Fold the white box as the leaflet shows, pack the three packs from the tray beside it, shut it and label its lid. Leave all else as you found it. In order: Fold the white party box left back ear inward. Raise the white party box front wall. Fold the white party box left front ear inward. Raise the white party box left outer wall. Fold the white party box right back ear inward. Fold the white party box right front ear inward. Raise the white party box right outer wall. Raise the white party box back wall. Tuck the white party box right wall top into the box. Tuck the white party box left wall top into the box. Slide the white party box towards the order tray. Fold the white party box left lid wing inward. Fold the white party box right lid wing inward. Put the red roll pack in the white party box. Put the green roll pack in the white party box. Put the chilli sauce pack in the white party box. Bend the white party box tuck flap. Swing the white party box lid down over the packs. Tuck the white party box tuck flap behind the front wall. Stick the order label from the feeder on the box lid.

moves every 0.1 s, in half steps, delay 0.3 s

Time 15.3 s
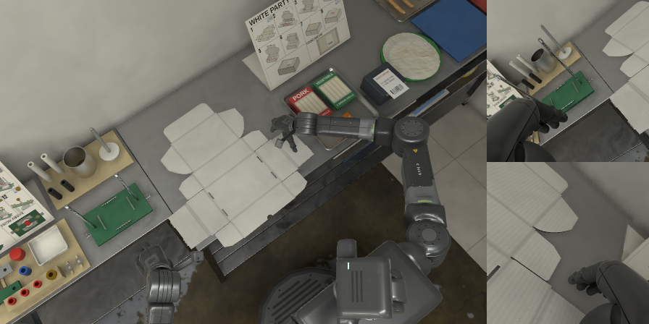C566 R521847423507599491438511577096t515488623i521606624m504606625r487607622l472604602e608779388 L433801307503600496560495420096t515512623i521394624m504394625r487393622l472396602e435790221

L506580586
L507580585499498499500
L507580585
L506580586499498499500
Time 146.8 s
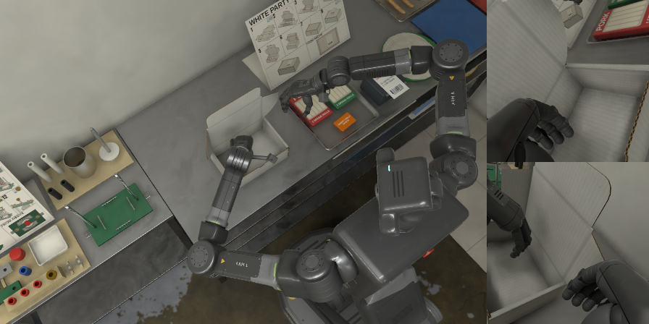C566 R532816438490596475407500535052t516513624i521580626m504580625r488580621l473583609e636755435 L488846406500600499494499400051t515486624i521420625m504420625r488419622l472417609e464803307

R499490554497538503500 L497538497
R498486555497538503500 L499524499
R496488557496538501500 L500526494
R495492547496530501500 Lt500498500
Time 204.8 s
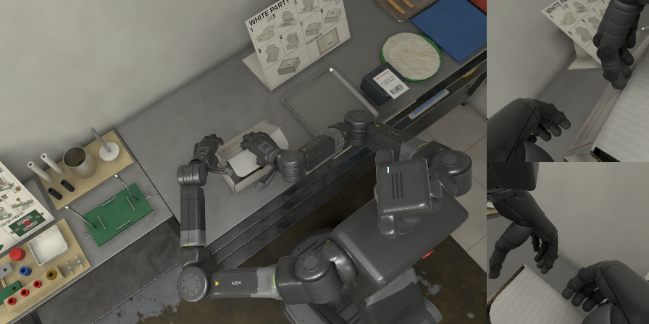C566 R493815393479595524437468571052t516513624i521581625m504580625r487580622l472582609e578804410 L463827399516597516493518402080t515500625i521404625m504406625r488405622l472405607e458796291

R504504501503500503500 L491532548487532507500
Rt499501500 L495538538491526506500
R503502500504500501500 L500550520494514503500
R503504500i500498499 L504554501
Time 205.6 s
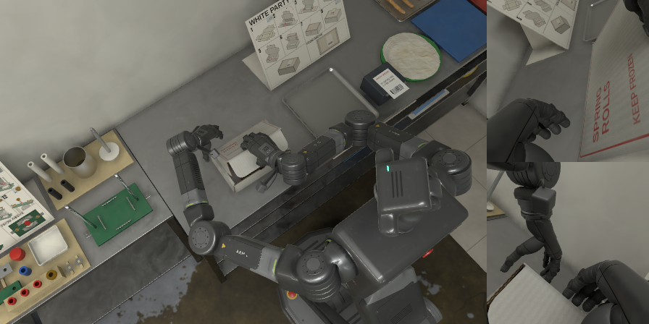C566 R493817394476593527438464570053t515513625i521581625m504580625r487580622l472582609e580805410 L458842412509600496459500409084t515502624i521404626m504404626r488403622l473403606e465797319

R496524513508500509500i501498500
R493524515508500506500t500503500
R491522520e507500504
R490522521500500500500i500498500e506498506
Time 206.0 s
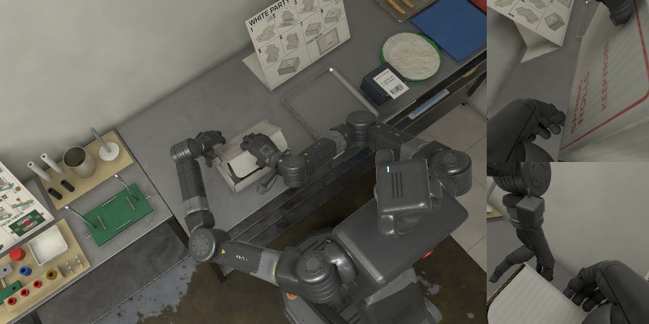C566 R492819395473592530439460569053t514512624i521581625m504580625r487580622l472582609e581806411 L460844409508600497459500409084t515502624i521404626m504404626r488403622l473403606e464798316

R493524515t501503500
R496530510497500497500
R500528503
R504528499500500500500
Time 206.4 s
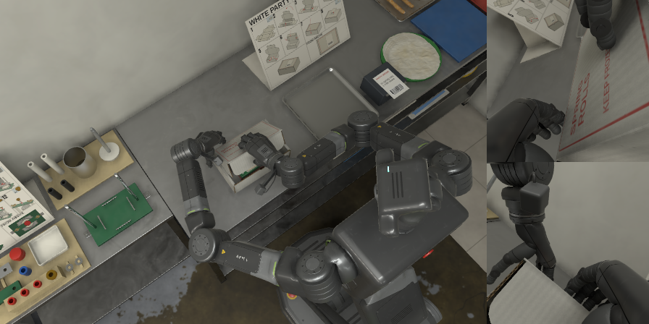C566 R490823398471590533440457567052t514513624i522580625m504580625r487580622l472582609e582807411 L460845409508600497459500409084t515502624i521404626m504404626r488403622l473403606e464798316

R507526493507500507500t500502501
R510524490511500511500
R507516493508500509500t500504500
R504506499t500505500i499497501
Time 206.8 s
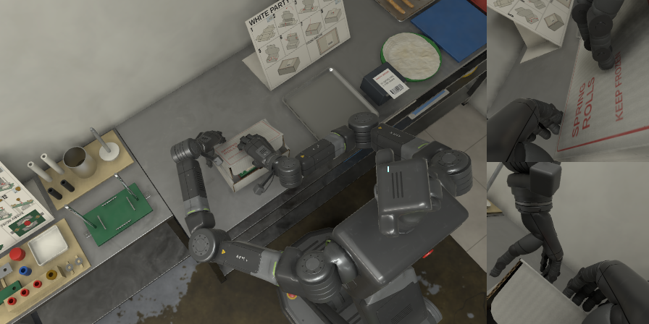C566 R489828399472591532439458568053t515513624i521580625m504580625r487580622l472582609e584809410 L460845409508600497459500409084t515502624i521404626m504404626r488403622l473403606e464798316

Ri499497500m500499500r500496500l500496500
Rt500508499i500495500m500498500r500495500l500495500
hold
R506502497497500497500
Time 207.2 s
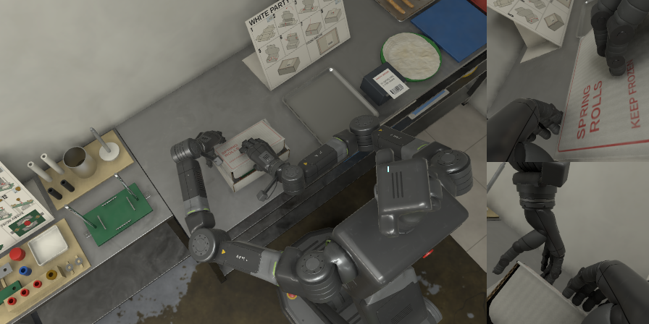C566 R490831398467587536442451565055t515512625i521581626m504581625r487580622l472582609e585811410 L460845409508600497459500409084t515502624i521404626m504404626r488403622l473403606e464798316

R509502492490500490500m500498500
R513502485483500486500 L501496499
R514502480480500483500t500505500e489494497 L500492500
R513502479479500481500t500504500i500496499 L499478501
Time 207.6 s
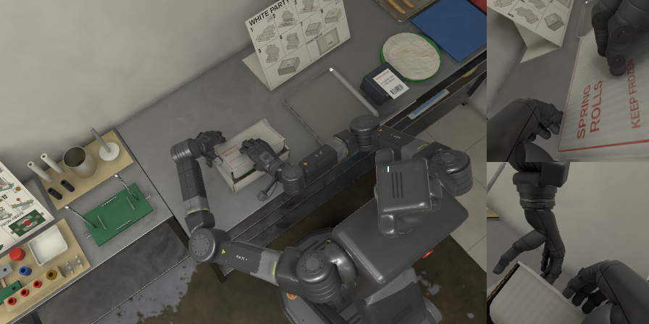C566 R490831398468588536442452565053t515513624i521581626m504581625r487577622l472578609e585811410 L460845409508600497459500409084t515502624i521404626m504404626r488403622l473403606e464798316

R512504480478500480500t499500500 L494458500500498500500
R512508483476500478500t500499500i500499500m500498500 L490436484499496499500
R512512486476500478500t500497500 L486420460499494499500e474466461
R509512489478500480500t500497500i500502500r500505500l500505500 L484416438500494497500e468466436
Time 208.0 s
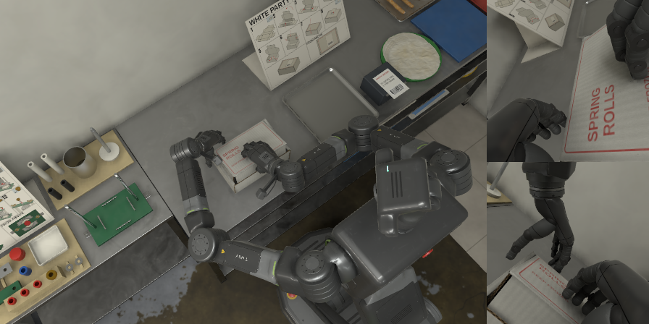C566 R493832394478594525437467570049t515517624i521580625m504581626r487576622l472578609e584811409 L459843409508600497459500409084t515502624i521404626m504404626r488403622l473403606e464798316

R506514492478500480500i500501500m501497499 L481426423501492499500
R504510496485500487500 L488456445
L498482477
L504500499499500499500
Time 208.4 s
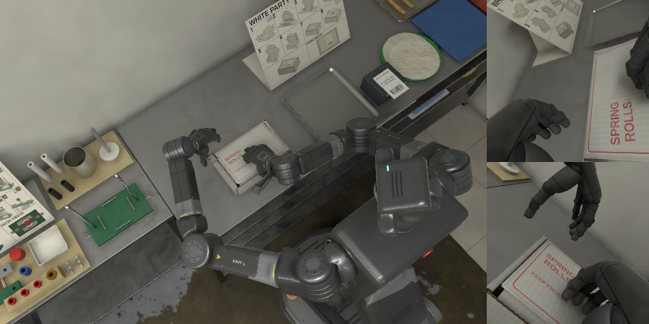C566 R495835391493599509434488574051t515515624i521579625m503582626r487576622l472579609e581811407 L456829403509600497462501407084t515502624i521404626m504404626r488403622l473403606e459791309

Rm500499500 L503500503
hold
Ri499499500
R501498499
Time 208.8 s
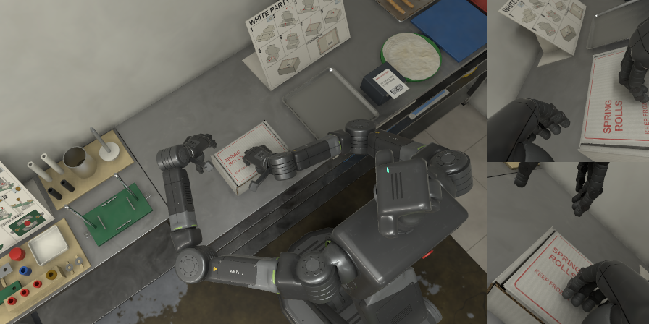C566 R495836390498600502433497574051t515514624i522581625m504579625r487580622l472582609e581811406 L455823395510599498465501406084t515502624i521404626m504404626r488403622l473403606e457790302

Rm500501500
R503498500
hold
hold
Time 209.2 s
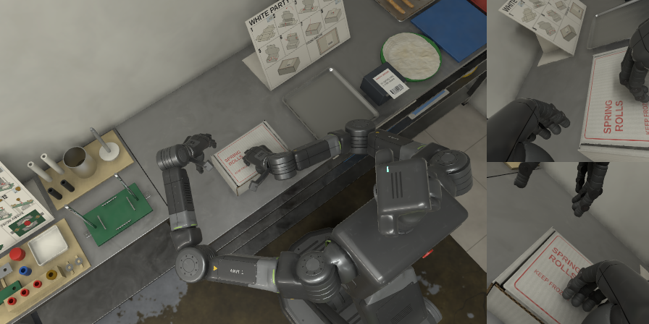C566 R495836390498600502433497575051t515514624i521581625m504579625r487580622l472582609e580811406 L455823395510599497465501406084t515502624i521404626m504404626r488403622l473403606e457790302

R504500501499500499500 L502492493
R503502503494500497500 L499484479500498500500
R504506501492500494500 L489468449501494499500
R503510500493500493500 L480454422503490500500
R504512499 L476448415503490500500
R504512499499500499500 L480454425501492499500
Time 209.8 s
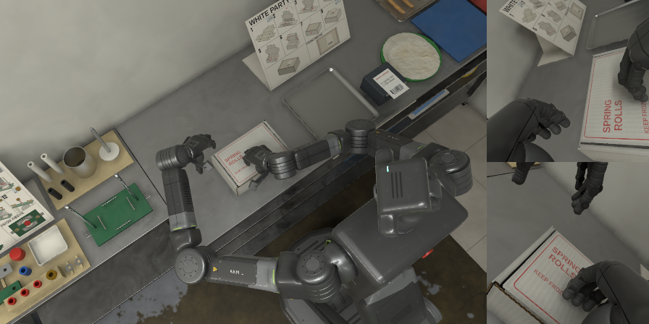C566 R495837390499600500433500575051t515514624i521580625m504580625r487580622l472582609e580811406 L454822393510599498466501406084t515502624i521404626m504404626r488403622l473403606e456789297

L491474456501496499500
Ri501498501 L497488483
Rm500500501
hold
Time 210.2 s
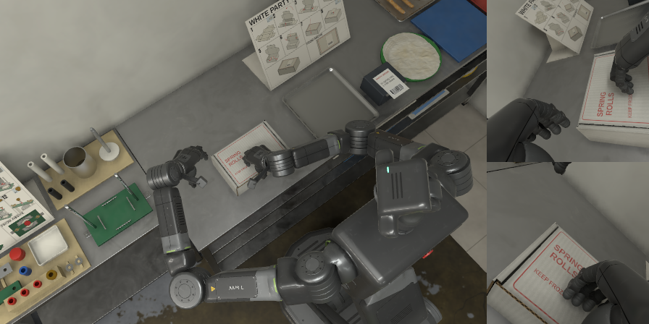C566 R495838390501600498433502575052t515514624i520581625m504580625r487580622l472582609e581811406 L449813377511599500472503404084t515502624i521404626m504404626r488403622l473403606e455785282

hold
Ri500498500
Rm499501500
R504498499t500506500i500494500m500494500r500494500l500494500
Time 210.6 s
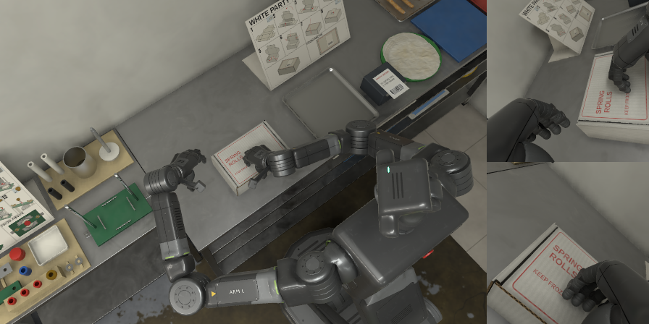C566 R495837390500600498433502575051t515514624i521580626m504580625r487580622l472582609e581811406 L449812376511599501472504404084t515502624i521404626m504404626r488403622l473403606e455785282

R504474499t500507500i500492500m500493500r500493500
R508446509499498499500t501509499i500495499m500498499l500495500
R517426523501496501500t502521496i500490498m500495499r500495500l500495500e499454537
R533438546506494506500t503532490i500484496m500492498r500496500l500495500e529452558
R551460573507492510500t499498501i500497501m500496501e566472565
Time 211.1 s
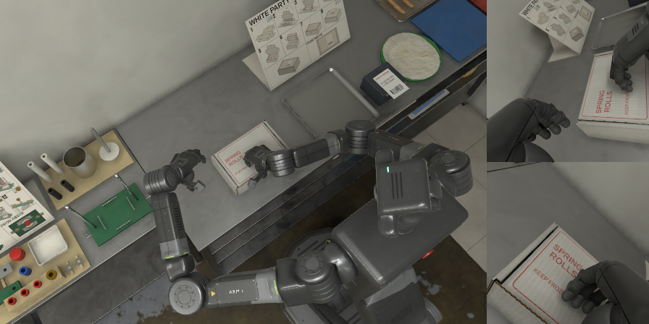C566 R496836390502600498433503574042t515518624i521575626m504575625r487576622l472578609e580811406 L449812376511599500472504404084t515502624i521404626m504404626r488403622l473403606e455785282

R562482593508490511500t499493503i500502501m500500501e595494561
R565490596508488511500t498482505i500507502m500501501e605498551
R564490594510486513500e608506537
R562488593510486513500e611506529
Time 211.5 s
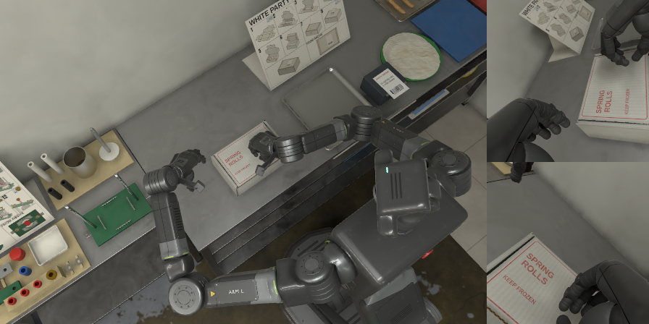C566 R501825399498600501430498572009t517542619i521563623m504569624r487571622l472572609e586803416 L449812376511599501472504404084t515502624i521404626m504404626r488403622l473403606e455785282

R564490594510488513500
R562488596510488513500
R564490597510488513500 L503498500
R565490596510488513500
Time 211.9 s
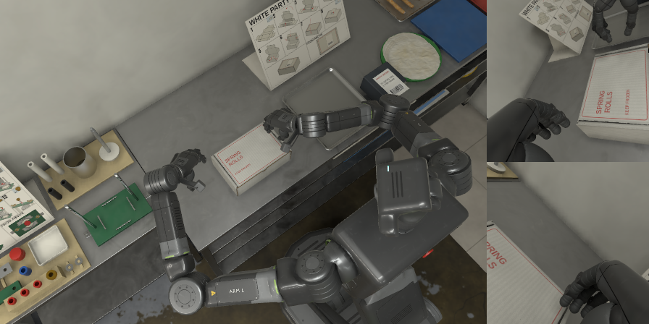C566 R515822421488599507424486563030t515524624i521569625m504570625r487570622l472572609e615804426 L449812376511599501472504404084t515502624i521404626m504404626r488403622l473403606e455785282

R565492596510488513500
R564490597510488513500
R564490597510488513500
R564490594510488513500e578462494
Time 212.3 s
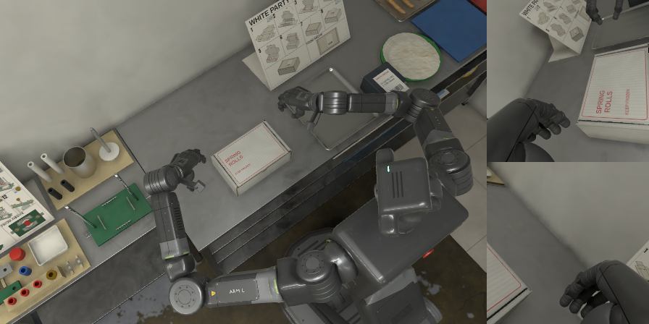C566 R526821439479597512421476556030t515524624i521569625m504570625r487570622l472572609e631801427 L449812376511599501472504404084t515502624i521404626m504404626r488403622l473403606e455785282

R564492594510486513500
R564488597508486514500
R550490577507490510500
R528492540506496506500
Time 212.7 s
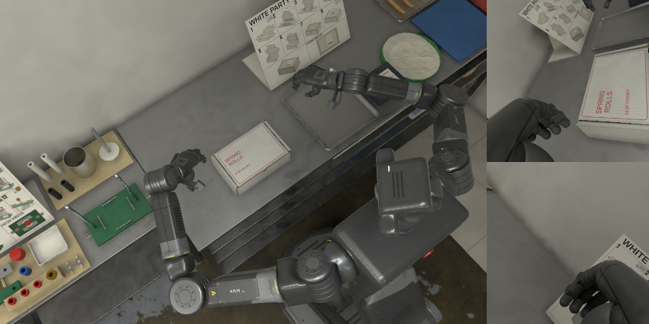C566 R538819459470594516419466547030t515524624i521569625m504570625r487570622l472572609e649795426 L449812376511599500472504404084t515502624i521404626m504404626r488403622l473403606e455785282

hold
hold
hold
hold
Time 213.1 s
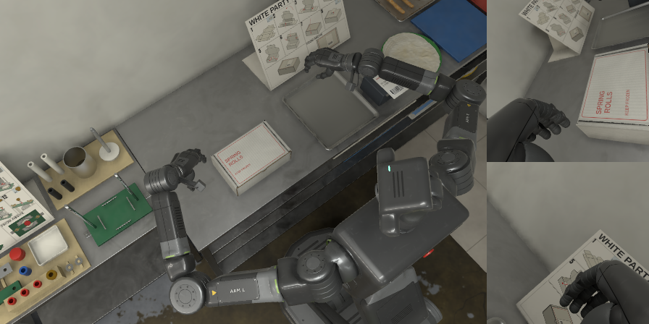C566 R548818475462591518418458540030t515524624i521569625m504570625r487570622l472572609e657790425 L449812376511599500472503404084t515502624i521404626m504404626r488403622l473403606e455785282

hold
R500498497
R500498494
hold
hold
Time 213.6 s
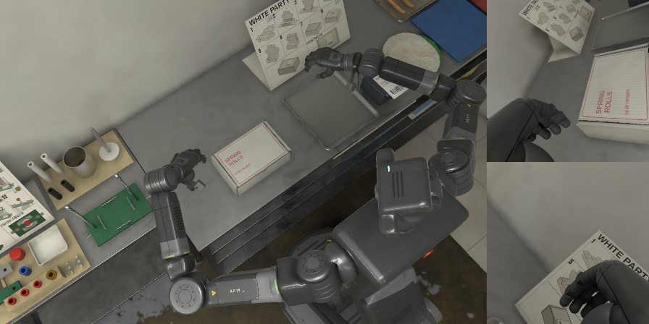C566 R547817474462591519418458540030t515524624i521569625m504570625r487570622l472572609e657790425 L449812376511599500472503404084t515502624i521404626m504404626r488403622l473403606e455785282

hold
B499500497
B497499486
R501498499 B494499471
B491498457
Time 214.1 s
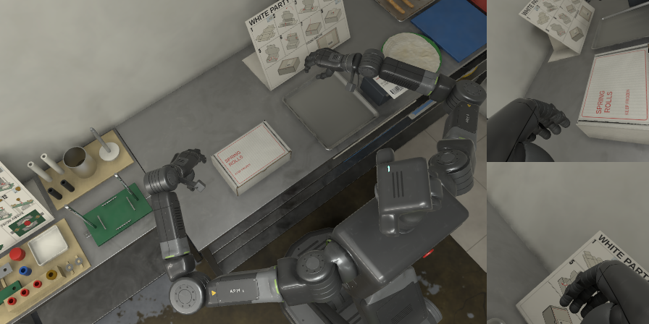C566 R547818474462591519418458540030t515524624i521569625m504570625r487570622l472572609e657790425 L449812376511599500472503404084t515502624i521404626m504404626r488403622l473403606e455785282

B488498445
B486497437
B484497430
B484497427
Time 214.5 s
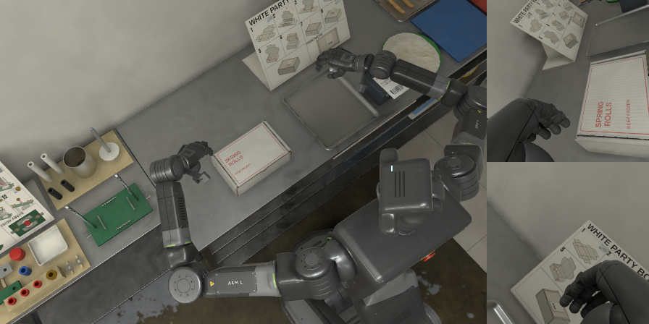C566 R561818475464591522422458546030t515524624i521569625m504570625r487570622l472572609e667790417 L456812385511599500464504407084t515502624i521404626m504404626r488403622l473403606e454785290

B484497429
B485497433
B487498441
B490499452
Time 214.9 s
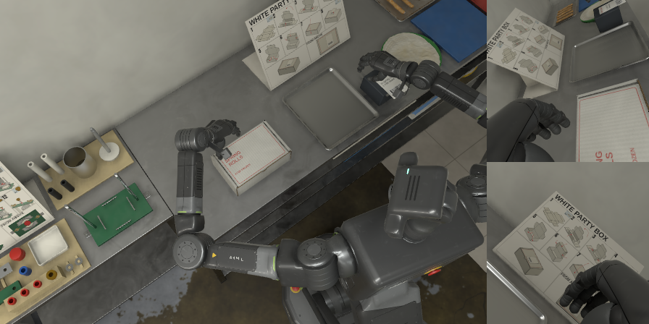C566 R603818470470591529434458562030t515524624i521569625m504570625r487570622l472572609e695790386 L480812406510599497444503417084t515502624i521404626m504404626r488403622l473403606e457785317

B493499465
B495499479
hold
hold
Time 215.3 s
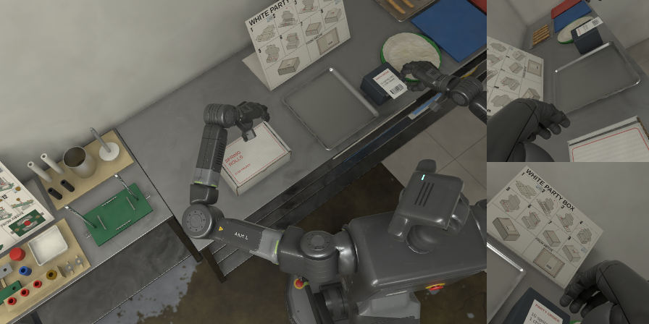C566 R629818461474591534445458572030t515524624i521569625m504570625r487570622l472572609e705790369 L498812417510599496432503427084t515502624i521404626m504404626r488403622l473403606e460785331

hold
hold
hold
hold
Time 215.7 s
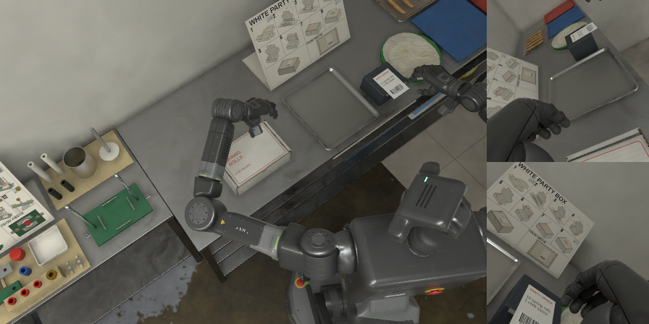C566 R635818458476591535447458574030t515524624i521569625m504570625r487570622l472572609e708790363 L502812419510599495429503429084t515502624i521404626m504404626r488403622l473403606e462785334

R506518492511500509500
R510538485525500517500
R513552479529500522500
R512550480531500523500
